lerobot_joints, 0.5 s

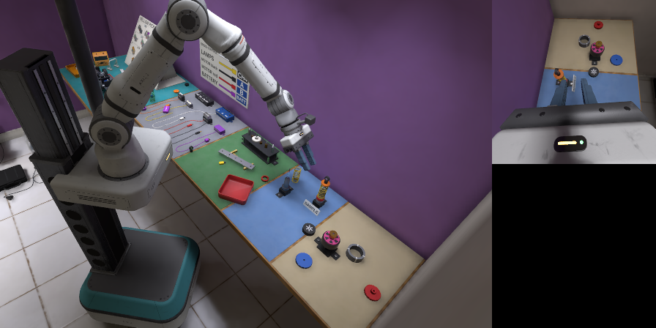R joints -16 32 106 -72 32 -70, 682 63 199, 56 -37 -74, -55 -84 0, 27. Torso joints 532. Base. Camera 527 -692 853, -5 74 -67, 99 13 7
{"j1.pos": -16.2, "j2.pos": 32.4, "j3.pos": 106.5, "j4.pos": -72.2, "j5.pos": 32.4, "j6.pos": -69.9, "grip.pos": 25, "t1.pos": 531.6, "forward.pos": 0.0, "left.pos": 0.0, "turn_left.pos": 0.0}

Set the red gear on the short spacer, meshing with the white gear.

{"j1.pos": -5.3, "j2.pos": 40.1, "j3.pos": 91.7, "j4.pos": -63.4, "j5.pos": 33.8, "j6.pos": -82.2, "grip.pos": 25, "t1.pos": 531.6, "forward.pos": 0.1, "left.pos": 0.0, "turn_left.pos": 0.0}
